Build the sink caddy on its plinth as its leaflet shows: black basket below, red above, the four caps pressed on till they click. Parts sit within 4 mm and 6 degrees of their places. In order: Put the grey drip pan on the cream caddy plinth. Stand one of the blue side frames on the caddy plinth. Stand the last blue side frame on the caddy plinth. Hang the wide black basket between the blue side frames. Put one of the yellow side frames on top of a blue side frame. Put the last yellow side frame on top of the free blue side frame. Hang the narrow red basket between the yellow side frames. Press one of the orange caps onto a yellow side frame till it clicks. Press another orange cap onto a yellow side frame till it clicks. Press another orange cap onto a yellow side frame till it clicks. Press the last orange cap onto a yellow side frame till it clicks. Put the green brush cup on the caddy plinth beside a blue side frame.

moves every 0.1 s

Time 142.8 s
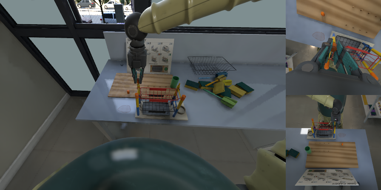C549 R493581352499600500600501496015e600485313

R500506500
R499505500
R499505500
R500506500
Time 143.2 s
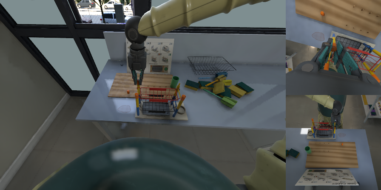C549 R493584352499600500600501496015e600485314

R500506500
R500506499
R500506499
R500508500
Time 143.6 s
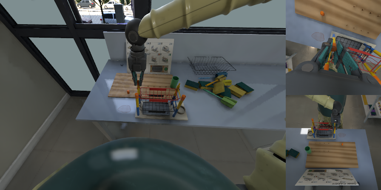C549 R493585352499600501600501496015e599485314

R500510500
R500512500
R500500500
hold
hold
